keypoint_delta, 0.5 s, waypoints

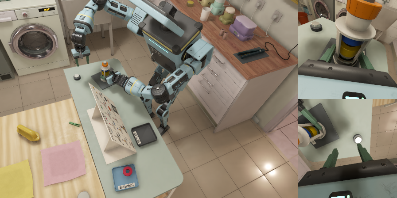R -348 1088 1155, 0 100 0, -88 0 -48, 61. L -192 1190 1161, -64 40 66, 72 1 70, 68. Base. Camera 1241, 8 78 62, 99 -11 0

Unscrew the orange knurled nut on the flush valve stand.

R635443508503501497498501505 L500500500493499494508500507 B500500500
